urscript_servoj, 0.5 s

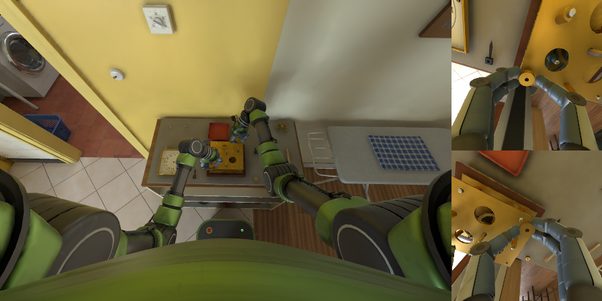R joints -10 25 67 38 -106 74, 574 -71 136, 0 -1 -100, 53 -85 0, 16, tips 0 -18 144, 12 16 146, -12 14 146. L joints -13 -5 103 35 -81 115, 435 76 118, -1 2 -100, 21 -98 -2, 25, tips 0 23 145, 12 -19 147, -12 -19 147. Torso joints 817. Base. Head 0 63. Camera 97 0 953, 45 0 -89, 0 -100 0
servoj([-0.1701, 0.4417, 1.1644, 0.6607, -1.8484, 1.2881]) # right
rq_move(222) # right
set_thumb([0.000, -0.018, 0.144]) # right
set_index([0.012, 0.016, 0.146]) # right
set_middle([-0.012, 0.014, 0.146]) # right
servoj([-0.2300, -0.0901, 1.8018, 0.6141, -1.4098, 2.0110]) # left
rq_move(205) # left
set_thumb([0.000, 0.023, 0.145]) # left
set_index([0.012, -0.019, 0.147]) # left
set_middle([-0.012, -0.019, 0.147]) # left
set_torso([0.817])
set_base([0.000, 0.000, 0.0000])
set_head([0.0008, 1.0988])

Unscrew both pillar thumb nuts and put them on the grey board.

servoj([-0.1269, 0.3463, 1.3141, 0.6941, -1.6430, 1.6196]) # right
rq_move(252) # right
set_thumb([0.000, -0.010, 0.141]) # right
set_index([0.012, 0.009, 0.143]) # right
set_middle([-0.012, 0.009, 0.144]) # right
servoj([-0.2143, 0.0388, 1.6627, 0.6957, -1.8697, 1.4035]) # left
rq_move(249) # left
set_thumb([0.000, 0.018, 0.145]) # left
set_index([0.012, -0.013, 0.146]) # left
set_middle([-0.012, -0.013, 0.146]) # left
set_base([0.000, 0.000, 0.0004])
